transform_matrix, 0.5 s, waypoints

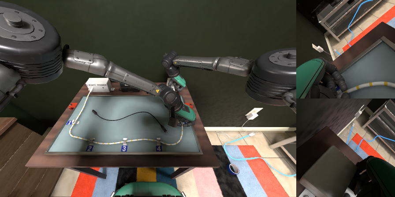R 635 -156 14, -2 21 -98, 11 -97 -21, 2, tips 15 35 106, 18 59 108, 6 45 63, -10 43 56, -22 41 51. L 403 -161 -4, -1 1 -100, 4 100 1, 0, tips 18 -37 105, 19 -55 107, 7 -43 66, -10 -41 58, -22 -41 53. Base. Head 0 35. Camera 171 0 429, 69 0 -72, 0 -100 0
right matrix: 0.994 0.111 -0.015 0.635 0.112 -0.971 0.212 -0.156 0.009 -0.212 -0.977 0.014; gripper: 0.002; thumb: 0.015 0.035 0.106; index: 0.018 0.059 0.108; middle: 0.006 0.045 0.063; ring: -0.010 0.043 0.056; little: -0.022 0.041 0.051
left matrix: -0.999 0.038 -0.008 0.403 0.038 0.999 0.011 -0.161 0.008 0.011 -1.000 -0.004; gripper: 0.000; thumb: 0.018 -0.037 0.105; index: 0.019 -0.055 0.107; middle: 0.007 -0.043 0.066; ring: -0.010 -0.041 0.058; little: -0.022 -0.041 0.053
base: 0.000 0.000 0.000
head: 0.002 0.614

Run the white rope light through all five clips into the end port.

right matrix: 0.994 0.105 -0.016 0.633 0.106 -0.972 0.212 -0.156 0.007 -0.212 -0.977 0.022; gripper: 0.017; thumb: 0.015 0.026 0.107; index: 0.017 0.071 0.108; middle: 0.006 0.044 0.069; ring: -0.010 0.042 0.059; little: -0.021 0.038 0.054
left matrix: -0.999 0.046 -0.007 0.403 0.046 0.999 0.009 -0.162 0.007 0.008 -1.000 -0.003; gripper: 0.017; thumb: 0.017 -0.024 0.106; index: 0.017 -0.070 0.108; middle: 0.007 -0.043 0.074; ring: -0.010 -0.040 0.065; little: -0.021 -0.039 0.058
